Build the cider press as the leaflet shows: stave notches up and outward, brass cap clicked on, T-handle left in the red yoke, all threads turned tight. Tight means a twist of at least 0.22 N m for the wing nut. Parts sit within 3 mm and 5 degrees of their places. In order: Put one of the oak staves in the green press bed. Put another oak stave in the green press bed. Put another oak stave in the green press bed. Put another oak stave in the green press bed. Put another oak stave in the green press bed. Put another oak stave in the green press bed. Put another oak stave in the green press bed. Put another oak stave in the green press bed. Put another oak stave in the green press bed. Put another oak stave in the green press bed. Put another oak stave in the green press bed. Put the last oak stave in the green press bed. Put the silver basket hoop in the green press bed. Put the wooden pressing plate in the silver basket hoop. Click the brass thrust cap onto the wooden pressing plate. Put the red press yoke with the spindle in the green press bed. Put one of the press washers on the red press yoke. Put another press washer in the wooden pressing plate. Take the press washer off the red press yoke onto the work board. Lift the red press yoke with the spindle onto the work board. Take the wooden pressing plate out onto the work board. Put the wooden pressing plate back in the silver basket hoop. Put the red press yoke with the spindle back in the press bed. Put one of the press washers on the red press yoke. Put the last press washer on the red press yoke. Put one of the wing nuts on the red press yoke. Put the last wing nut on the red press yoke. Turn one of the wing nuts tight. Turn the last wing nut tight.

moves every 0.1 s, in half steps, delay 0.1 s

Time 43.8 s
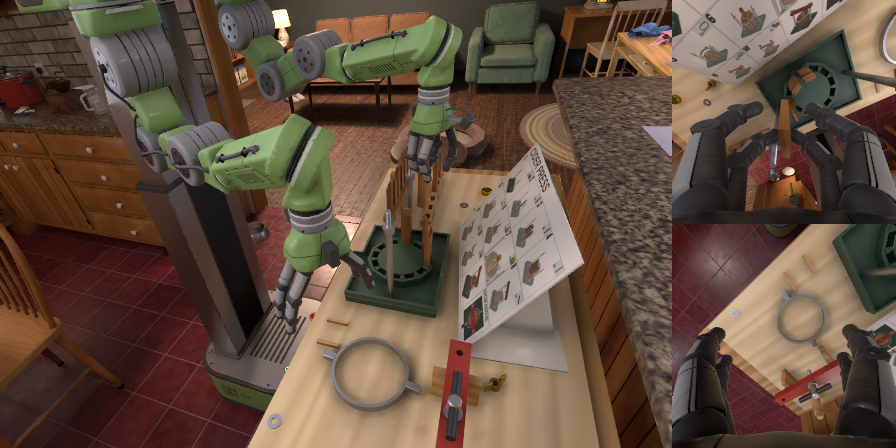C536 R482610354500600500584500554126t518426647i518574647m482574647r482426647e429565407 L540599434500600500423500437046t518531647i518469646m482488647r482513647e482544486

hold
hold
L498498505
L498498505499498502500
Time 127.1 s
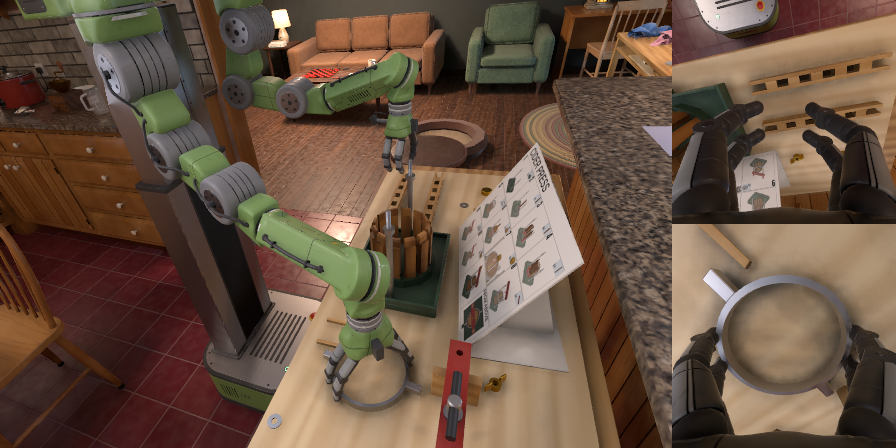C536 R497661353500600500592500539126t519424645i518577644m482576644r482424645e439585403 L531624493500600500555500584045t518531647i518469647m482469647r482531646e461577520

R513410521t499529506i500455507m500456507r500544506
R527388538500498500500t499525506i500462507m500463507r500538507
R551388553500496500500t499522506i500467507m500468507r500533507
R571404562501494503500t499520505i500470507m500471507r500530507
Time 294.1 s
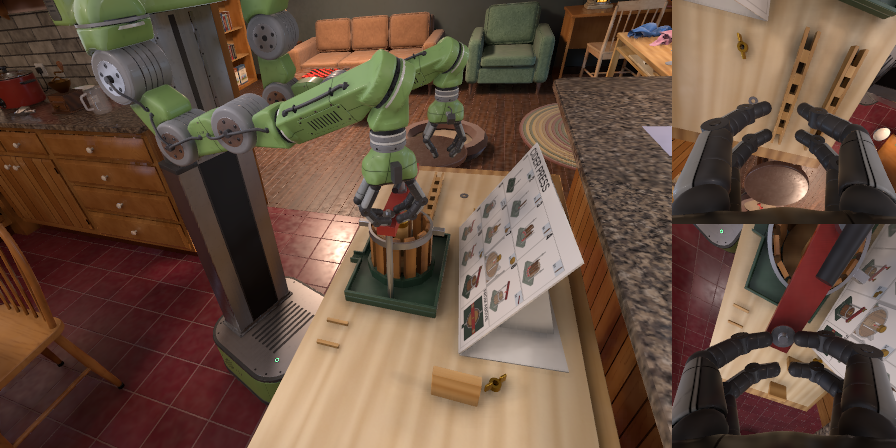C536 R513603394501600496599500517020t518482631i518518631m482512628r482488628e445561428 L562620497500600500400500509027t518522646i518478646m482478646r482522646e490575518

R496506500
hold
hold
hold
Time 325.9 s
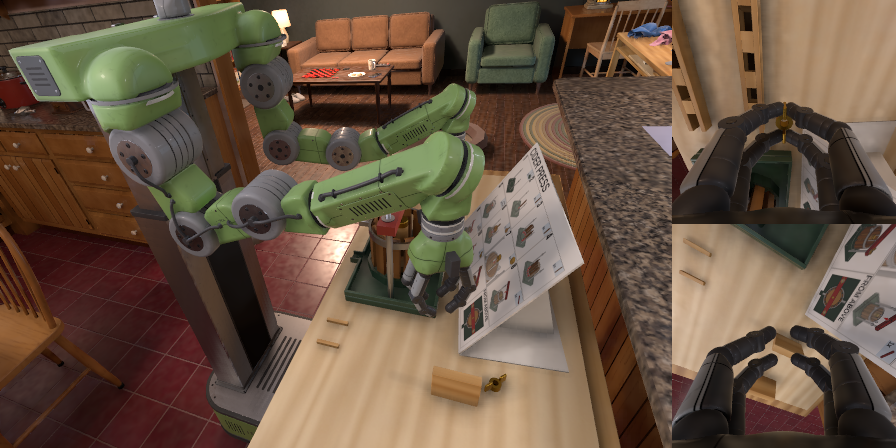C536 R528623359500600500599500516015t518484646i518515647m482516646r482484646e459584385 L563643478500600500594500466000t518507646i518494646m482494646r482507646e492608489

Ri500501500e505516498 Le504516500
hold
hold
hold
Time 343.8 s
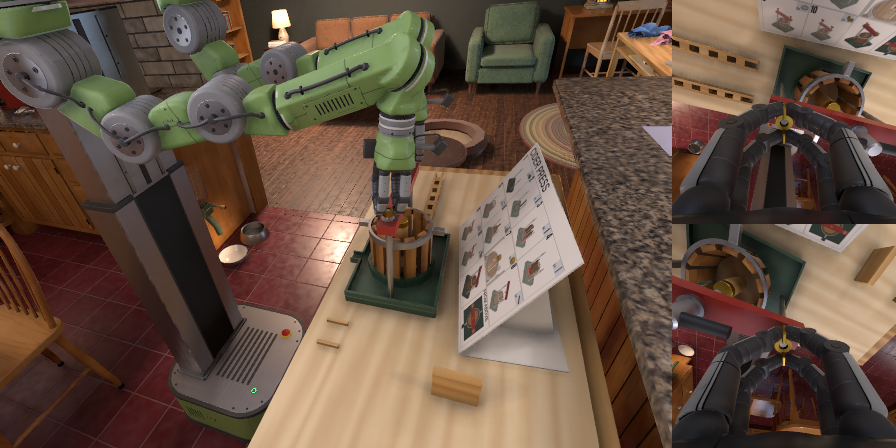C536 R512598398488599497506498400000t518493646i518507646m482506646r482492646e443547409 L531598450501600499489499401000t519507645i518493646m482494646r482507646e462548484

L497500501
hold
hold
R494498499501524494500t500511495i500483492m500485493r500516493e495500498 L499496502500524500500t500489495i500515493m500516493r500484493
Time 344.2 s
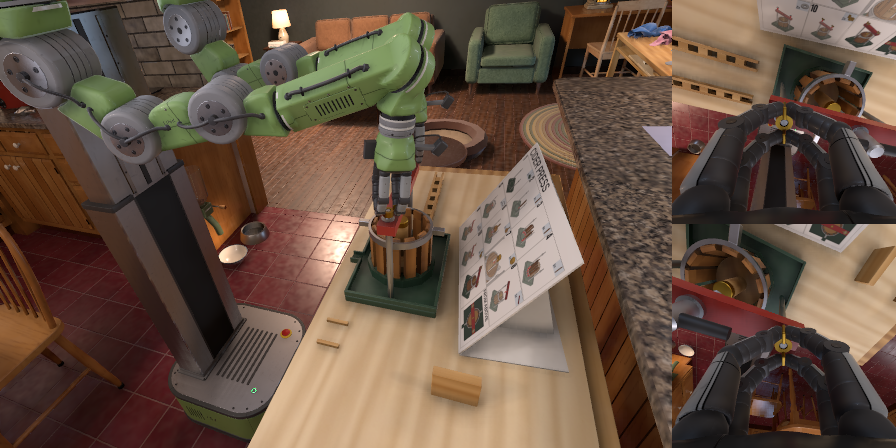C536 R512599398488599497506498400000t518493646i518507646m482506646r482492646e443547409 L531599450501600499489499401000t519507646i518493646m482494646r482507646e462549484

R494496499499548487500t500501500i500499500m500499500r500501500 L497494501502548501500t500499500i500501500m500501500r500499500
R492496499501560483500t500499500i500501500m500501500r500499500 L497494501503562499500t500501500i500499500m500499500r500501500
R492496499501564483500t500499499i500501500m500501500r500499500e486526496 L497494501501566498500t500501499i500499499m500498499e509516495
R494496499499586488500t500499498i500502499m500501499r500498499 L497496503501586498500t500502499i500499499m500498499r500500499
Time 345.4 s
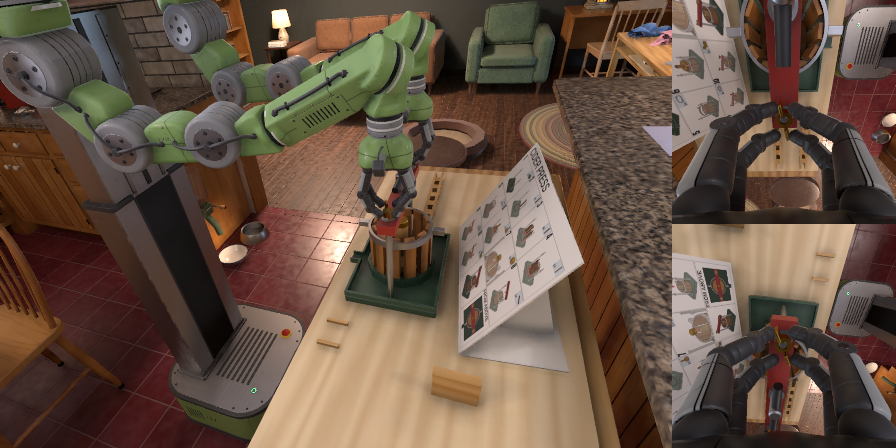C536 R512598398500600500405500532014t518484647i518514646m482515647r482486647e438558409 L531598450500600500412500548008t519511646i518487646m482489646r482514646e464556483

R496498500500622500500t500507497i500490496m500491496r500510496 L497498501501624498500e504496500
R496500500499624502500t500510496i500486494m500486494r500514494e503494499 L496498500501624498500i500503500
R496498500499624502500t500507497i500491496m500490496r500509496 L496500500500624500500r500497499e504498500
R497496501500624500500t500503500i500498500m500495499r500504499e503494499 L497498501500624500500i500503499r500497500
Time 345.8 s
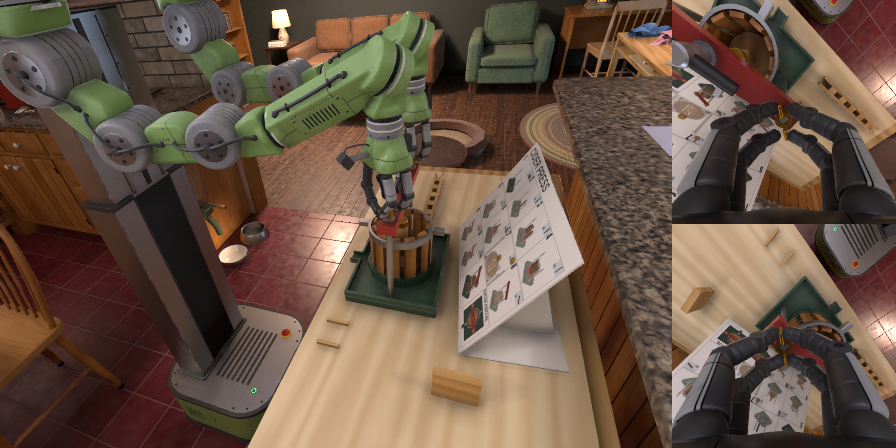C536 R512598398499600500463500593001t518489645i518506643m482510645r482494644e438559409 L531598450500600500480500598008t519511646i518487646m482489646r482512645e464557483

R496496500498624499500t500501500i500500501m500498500r500501500 L497498501500624500500i500504499e504494500
R496496498498624499500t500500501i500501501m500499500r500499501e501496498 L496498500501624498500
R496498498500624500500t500499501i500501501m500499500r500498501e505496498 L496498500501624498500e503500497
R496500498500624500500t500498500i500502500m500499500r500497501e503498497 L496500500501624498500r500499500e503498499
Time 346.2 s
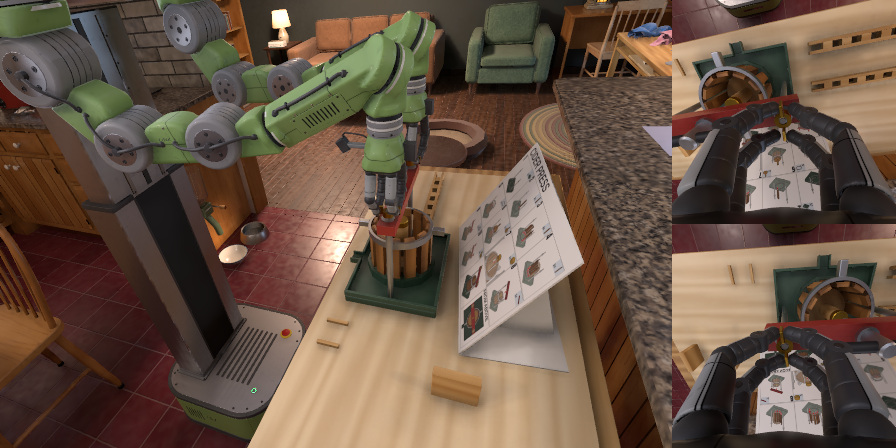C536 R512598398500600500547500588003t518488646i518507645m482512646r482493645e438558409 L531598450500600500562500578007t519511646i518488646m482489646r482511646e464557483

R496498498500624500500t500499500i500503501m500499500r500497501e505500498 L497498501501624498500e501492498
R496500498500624500500t500499500m500499500e503502499 L497498501500624500500r500500499e502496501
R496500498500624500500i500505501m500501500r500495501e503500499 L497498501500624500500i500503498e504498500
R496500498500624500500t500499501m500501500e501496498 L497498501501624498500
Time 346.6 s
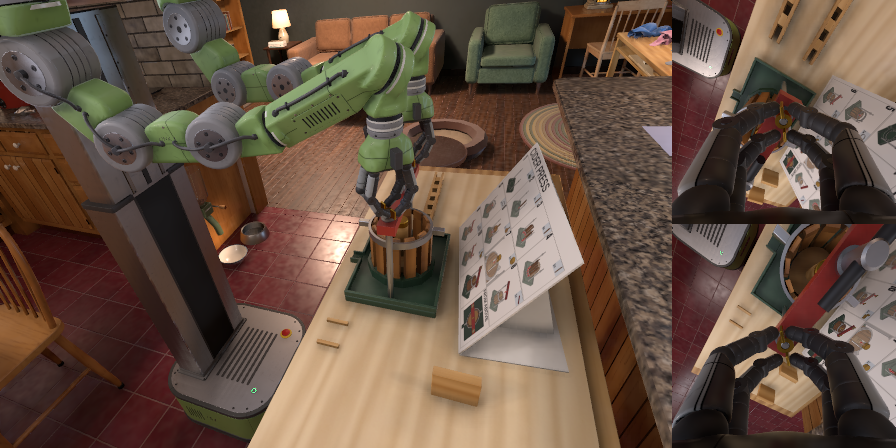C536 R512598398500600500598500520007t518487646i518510646m482514647r482490646e439558409 L531598450500600500600500503007t519511646i518488646m482489646r482511646e464557483

R496498500500624500500e499496497 L497498501501624498500r500500501e503506497
R496498500500624500500 L496498500501622498500i500503499
R496494500500616500500m500498499 L496494500500614500500
R496480500m500497499 L496480500500566500500
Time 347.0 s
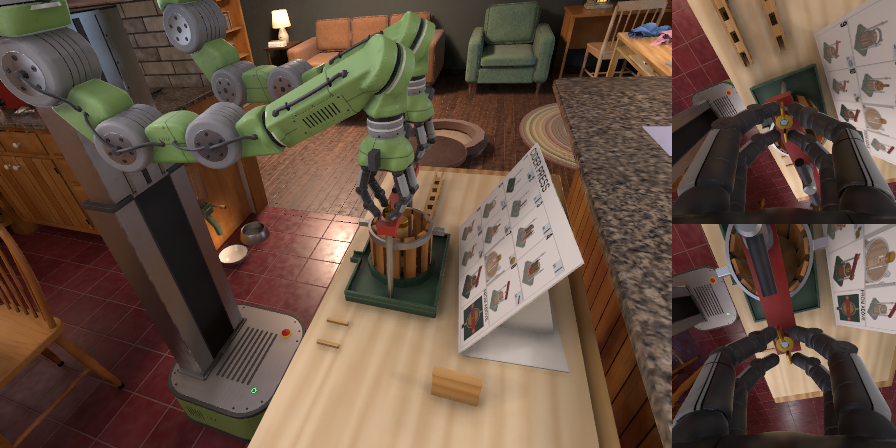C536 R512598398500600500578501438012t518486647i518513646m482516647r482486646e439558409 L531598450500600500567500426006t519511646i518489645m482489646r482512647e464558482

R496464500498506499500 L497464501500506500500r500499499
R496470500500446500500m500496499 L496468500500446500500
R495486502500404500500m500498499 L496486500500406500500t500501500i500499500m500498500r500501499
R496496500500384500500m500499500 L496496500500386500500i500496501r500502500
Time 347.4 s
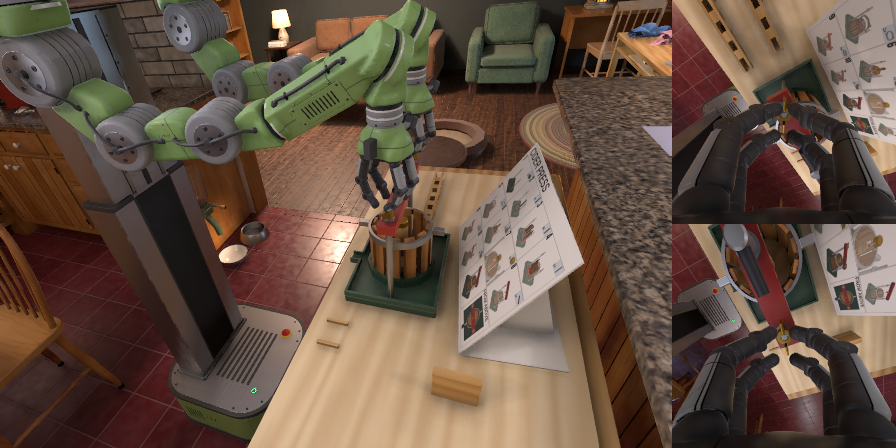C536 R512594398500600500582500442012t518486647i518514646m482513646r482486646e439556409 L531593450500600500571500429004t519511646i518491645m482489646r482511646e465555482

R497498501500382500500m500501500 L497498501500382500500t500502501m500498501
R498498499500382500500 L497500501500382500500i500497501
R497498501500382500500 L497500501500382500500i500498501r500501501
R497500501500382500500 L497498501500382500500
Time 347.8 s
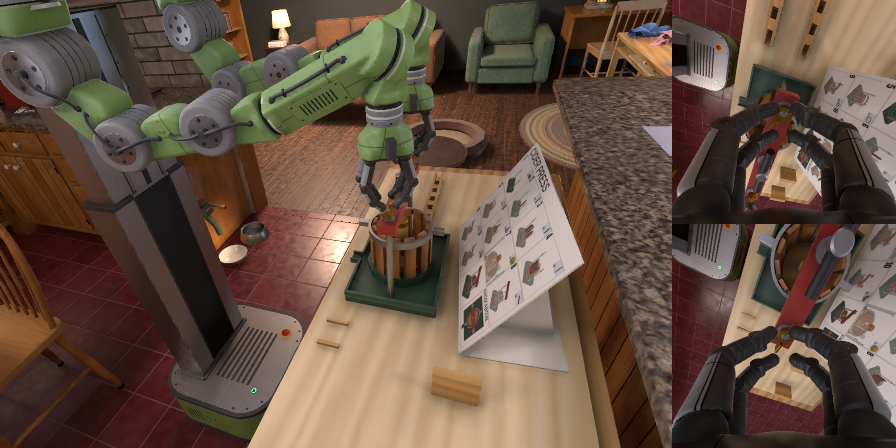C536 R512593398500600500597500522012t518486647i518514646m482514646r482486646e438552409 L531594450500600500600500505010t519513646i518487646m482486647r482513646e463550483

R496498500500382500500e503486499 L497496501500382500500e502484501
R496498500500382500500e502494501 L497496501500382500500e504496500
R496498500500384500500e503498499 L497498501500382500500e505502498
R497500501500384500500e505500498 L497500501500384500500e504500500
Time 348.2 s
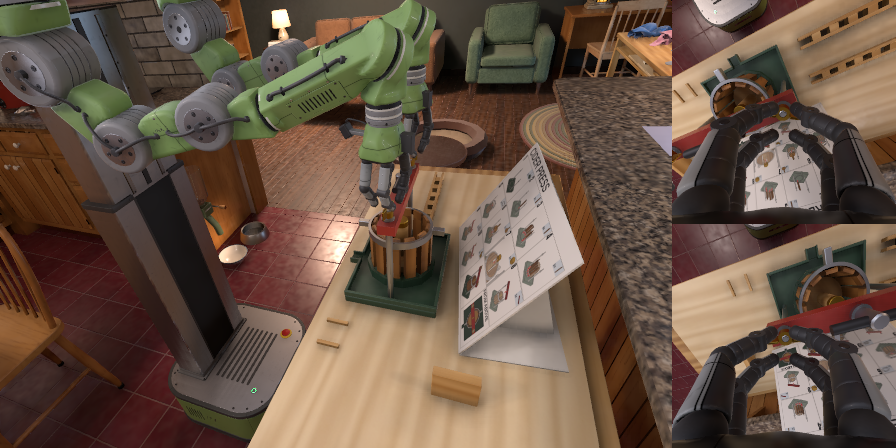C536 R512593398500600500549500587012t518486647i518514646m482514646r482486646e437550409 L531593451500600500563500577011t519514647i518486647m482486647r482514647e463547483

R497498501500382500500e505498498 L496500500498384499500e504502500
R497498501500382500500e503498499 L496498500497382501500e504502500
R497498501500382500500e504500500 L497498501499382502500e505496498
R497498501500382500500e507500499 L497498501500382500500e505496498
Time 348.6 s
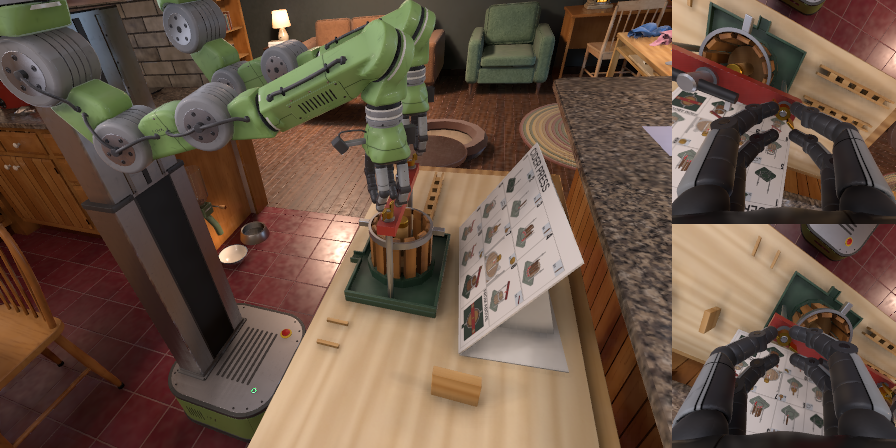C536 R512593398500600500469500595012t518486647i518514646m482514646r482486646e437549409 L531593450500600500485500599011t519514647i518486647m482486647r482514647e462547483

R496500498500392500500 L497502501500390500500
R496518500500434500500 L496518500500434500500
R496532500500488500500 L497530501500488500500
R497528501500550500500 L496528500500550500500
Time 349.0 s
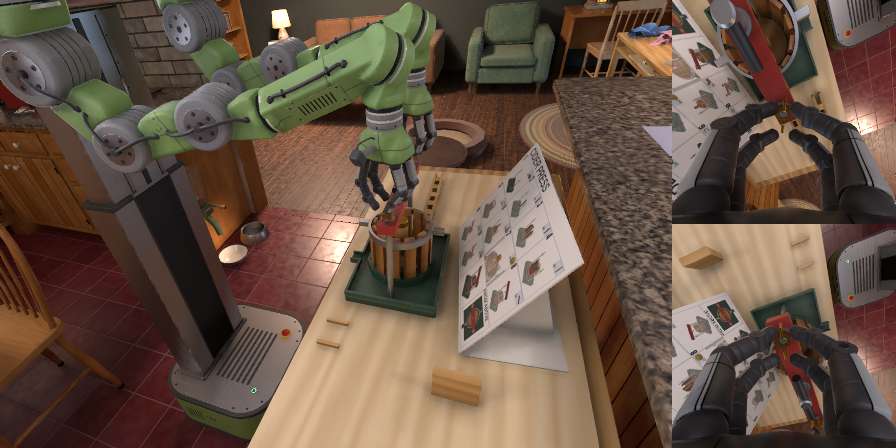C536 R512596398500600500421500561012t518486647i518514646m482514646r482486646e437549409 L531596450500600500432500573011t519514647i518486647m482486647r482514647e462546483

R498510499500594500500 L497510501500594500500
R496500500500616500500 L497500501500616500500
R496498500500620500500t500501499 L497498501500620500500
R495500502500620500500m500499500 L496498500499620497500
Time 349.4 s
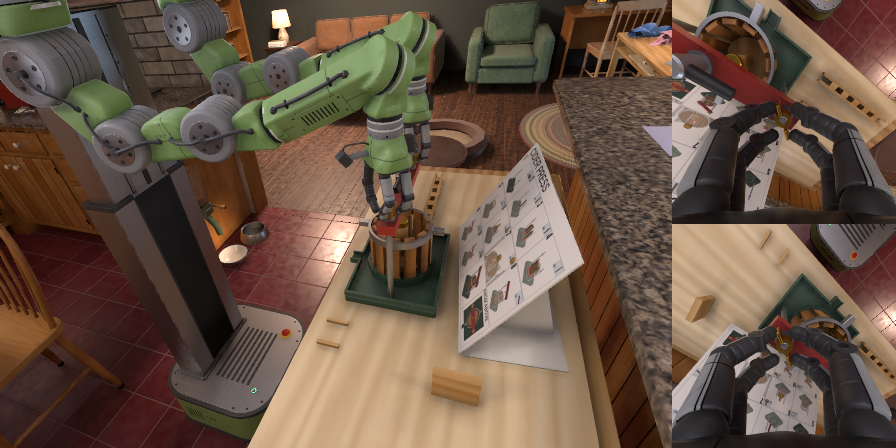C536 R512598398500600500473500596012t518485647i518514646m482515646r482486646e438555409 L532598450500600500490500599012t519514647i518485647m482486647r482514647e463551483

R496498500500618500500 L496498500499618497500
R496498500500618500500m500498500 L496500500500620500500i500502499
R497498501500618500500 L497498501502620501500
R497500501500620500500t501501499 L497498501501620498500i500503499
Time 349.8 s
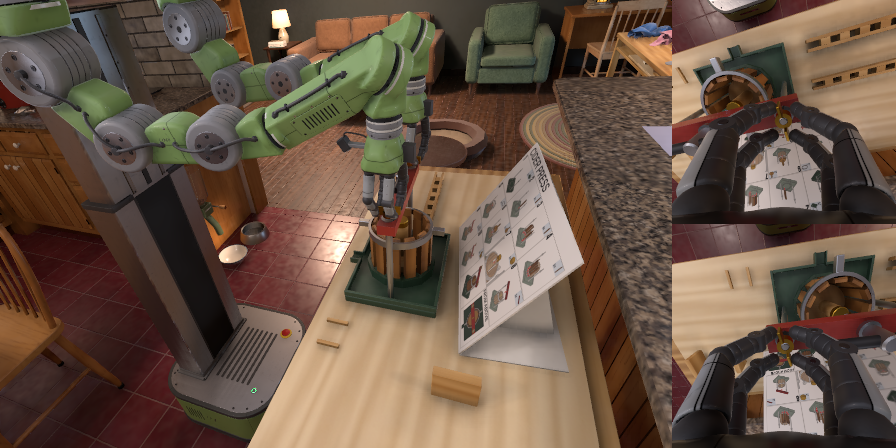C536 R512598398500600500553500585012t518486646i518514646m482516647r482486646e439559408 L531598450500600500568500574013t519514647i518485647m482486647r482515647e463555483

R498498499500620500500 L497498501501618498500
R496498498499620502500t500501500m500497499 L497500501500618500500e504502500
R496498500499620502500 L497498501500620500500i500504499
R496498500500618500500m500496499 L497498503500620500500e503500499
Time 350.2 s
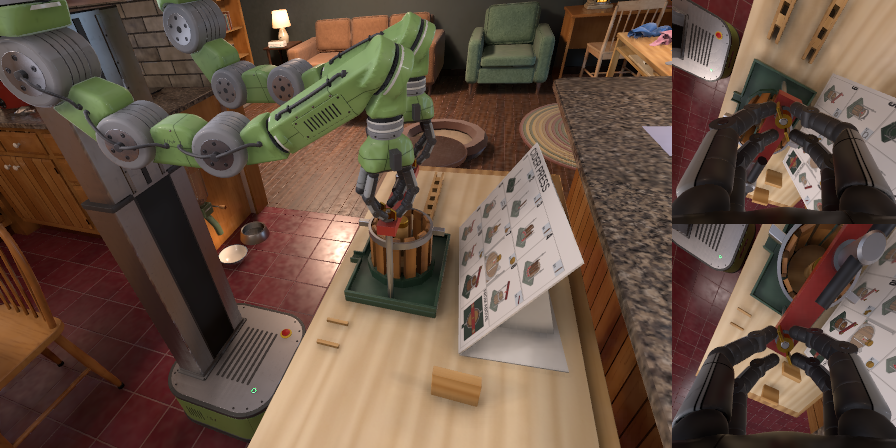C536 R512598398499600500599501516011t519486646i518514646m482515647r482486646e440563408 L531599450500600500600500499012t519514647i518485647m482486647r482515647e464557482

R496498500498618499500 L497498501499620497500e503498499
R494498499498618499500 L496498500501618498500
R494498499500612500500 L496498500501612498500
R496498500500574500500m500496499 L496498500500572500500
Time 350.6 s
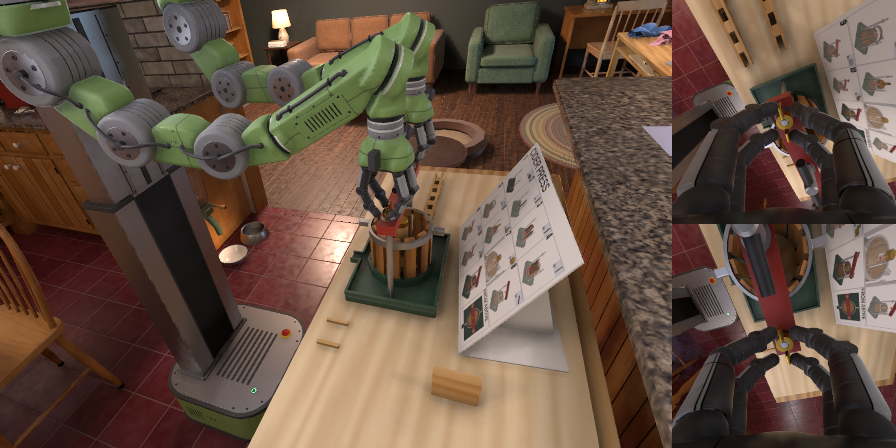C536 R512599398500600500578500437011t518486646i518514646m482514647r482486646e441564408 L531599450500600500566500425011t519514647i518486647m482486647r482515647e464558483

Re494480499 L497498501500530500500
Re493482501
Re493482501 Lr500498499
Rm500498499e493482501
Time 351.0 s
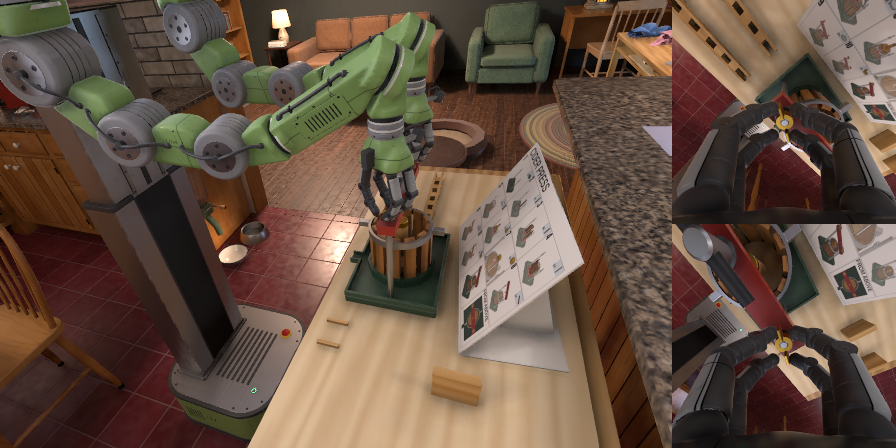C536 R512599398499600500562500422011t518486646i518514646m482513647r482486646e441564408 L531599450500600500547500412011t519514647i518487647m482486647r482515647e465559482

Re493482501
R495498502
R493496501
Re491480500 Lr500498499
Rm500498499e493482501 Li500501499
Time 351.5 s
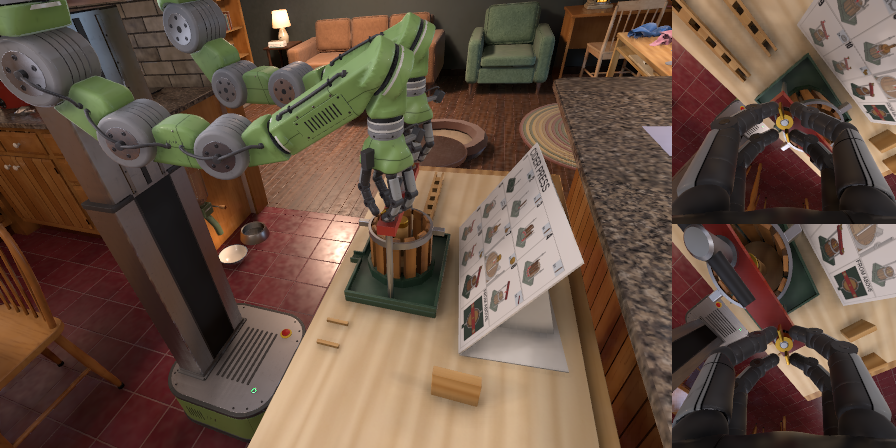C536 R512599398499600500562500422011t518486646i518514646m482514647r482486646e440564408 L532599450500600500548500412011t519514647i518487647m482486647r482515647e464559482

R495498502
hold
R495486502501496498500 L496486500498494499500i500501500
R495468502501488498500 L496468500498484499500
R496462500501460498500 L496464500498458499500
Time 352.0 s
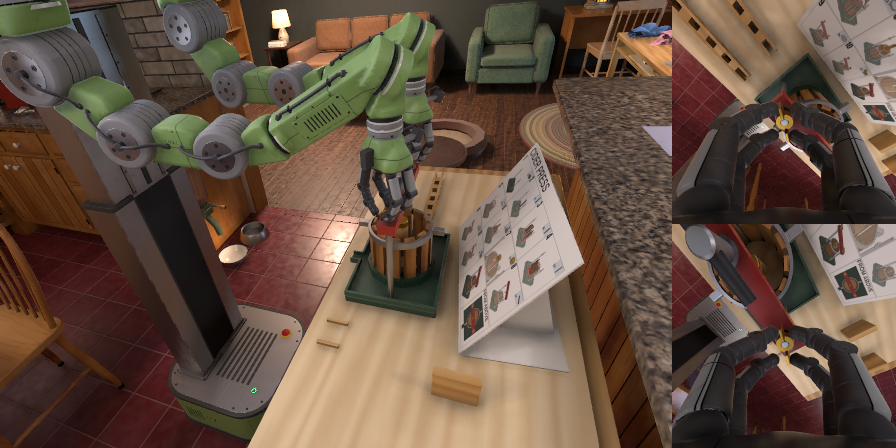C536 R512598398500600500563500423011t518486646i518514646m482514647r482486646e440563408 L531598450500600500549500413011t519514647i518486646m482486647r482514646e464559482

R494478499500422500500 L496478500499422502500i500500501r500500501
R496492500498394499500m500501500 L497494501499394502500r500501501
R497498501498382499500m500502501 L499498502500382500500i500499500
R497498501500382500500 L497498501500382500500
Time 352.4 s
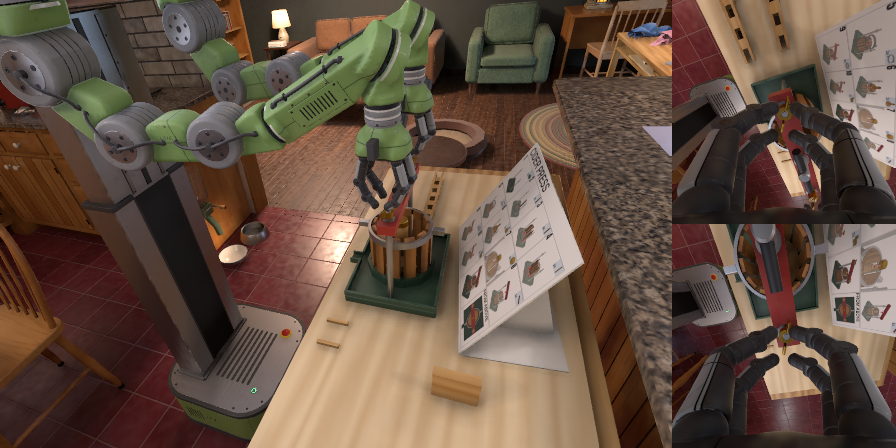C536 R512593398501600500592500460011t518486646i518514646m482512646r482486646e439558408 L531594450500600499584500446011t519514647i518487647m482486647r482514647e464553483

R498498499500382500500 L497498501499382502500
R496498498500384500500 L496498500499384502500
R496498500500382500500e501490498 L497498501499382502500e503480499
R496498500500382500500e502498501 L496498500500382500500e503492497
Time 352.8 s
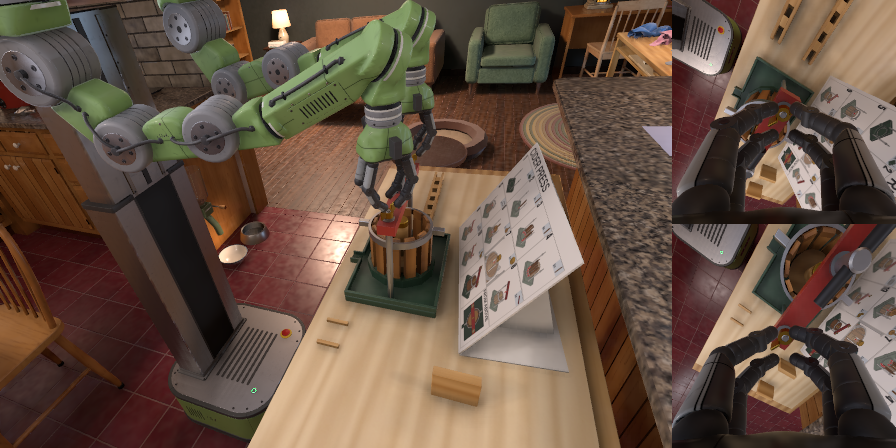C536 R512593398501600500591499541011t518486646i518514646m482514647r482486646e438554409 L531594450500600499597500526011t519514647i518486646m482486647r482514647e463548483

R497498501498382499500e505498498 L497498501500382500500e505502498
R497498501498384499500 L497498501499384502500
R497498501500382500500 L497498501499382502500e505496498
R496498500500382500500e501484498 L497498501499382502500e505502498
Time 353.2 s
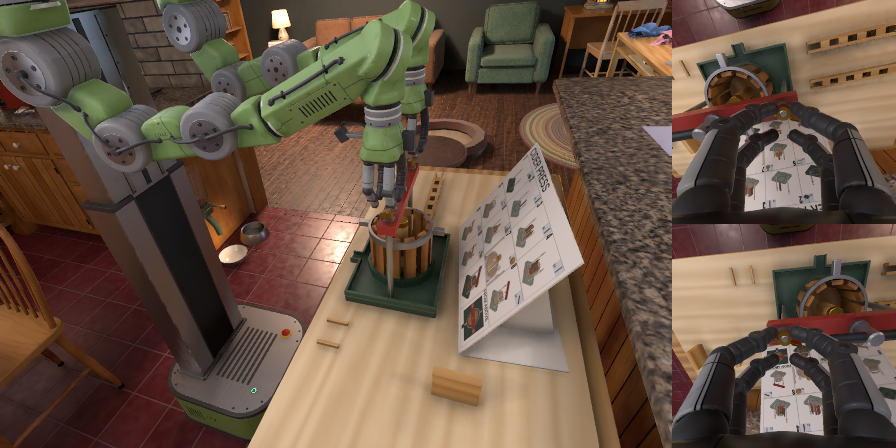C536 R512593398501600500531500595011t518486646i518514646m482514647r482486646e438553409 L531594450500600499546500589011t519514647i518486646m482486647r482514647e462546484

R496498500500382500500e503496499 L496500500500382500500e506506496
R496500500498382499500e504504500 L496498500500382500500e505502498
R497498501498382499500e505502498 L496498500499382502500e505500498
R497508501500410500500 L497508501499410502500
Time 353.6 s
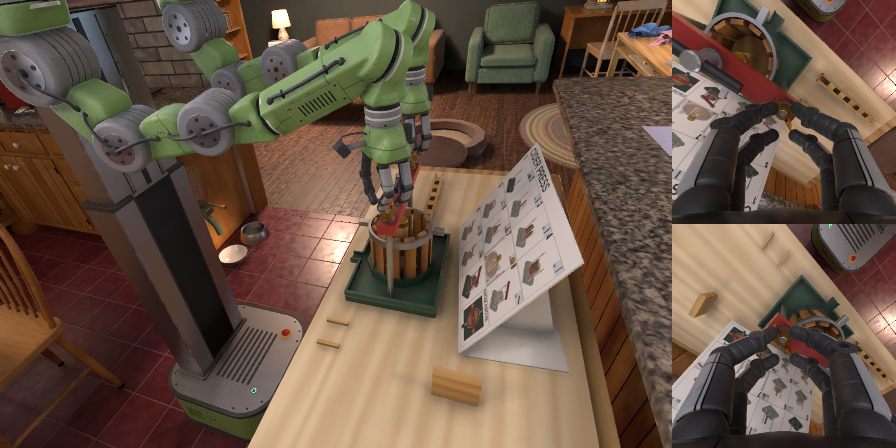C536 R512594398500600500450500587011t518486646i518514646m482514647r482486646e437552409 L531594450500600500465500594011t519514647i518486646m482486647r482514647e462547483

R497526501500460500500 L497528501500460500500
R497530501500520500500 L497532501500520500500
R496518500500576500500 L497520501500574500500
R496504500500608500500 L497504501499608497500
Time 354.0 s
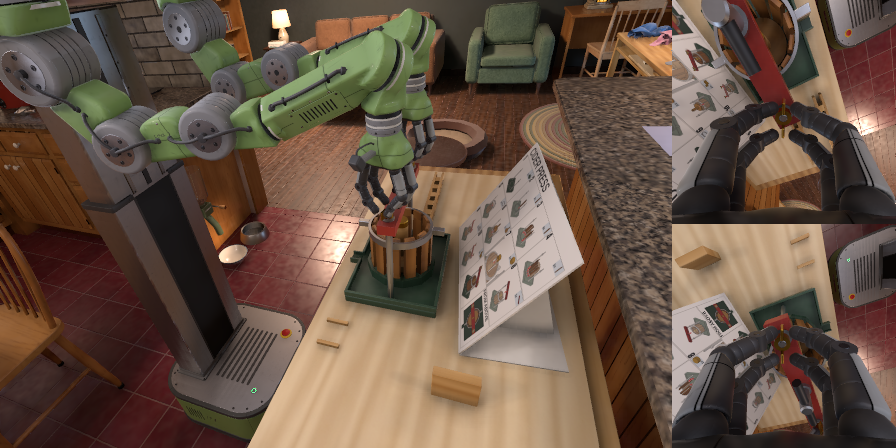C536 R512598398500600500425500566011t518486646i518514646m482514647r482486646e437555409 L531598450500600500437500577011t519514647i518486646m482486647r482514647e462549483

R496500500500618500500 L496498500499618497500
R496500500500620500500 L496498500501620498500
R497498501500620500500t500501500 L497498501501620498500
R497498501500618500500 L497498501501620498500r500499499
